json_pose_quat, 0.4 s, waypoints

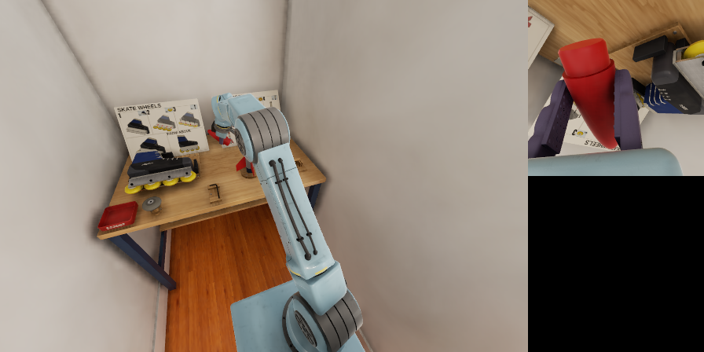R 732 115 203, 40 14 -91, -82 50 -28, 37. Camera 19 158 617, 70 -24 -67, -32 -95 0
{"arm": {"position": [0.732, 0.115, 0.203], "rotation": [0.213, -0.496, 0.841, -0.040], "gripper": 0.037}}

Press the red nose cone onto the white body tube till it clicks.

{"arm": {"position": [0.724, 0.072, 0.299], "rotation": [0.413, -0.401, 0.810, 0.115], "gripper": 0.000}}
